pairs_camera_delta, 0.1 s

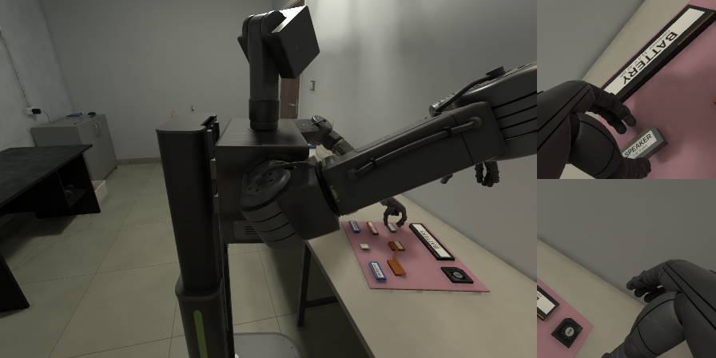R 502 3 628, -1 91 41, 100 0 4, 81, tips 13 -10 103, 18 89 104, 3 90 105, -11 90 102, -24 88 86. L 482 172 947, -1 91 41, -100 -2 2, 34, tips 13 -16 104, 20 -63 106, 5 -63 105, -8 -34 56, -18 -33 50. Base. Camera 572, 1 -91 -41

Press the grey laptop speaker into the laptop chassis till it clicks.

R: position x=+0 y=+0 z=+0 rotation rx=+0.1 ry=+0.1 rz=-0.1 | L: position x=-1 y=+6 z=+3 rotation rx=+0.0 ry=+0.1 rz=-0.1 grip=+1 thumb thumb_x=+0 thumb_y=+0 thumb_z=+0 index index_x=+0 index_y=+0 index_z=+0 middle middle_x=+0 middle_y=+0 middle_z=+0 ring ring_x=+0 ring_y=+0 ring_z=+1 little little_x=+0 little_y=+0 little_z=+0
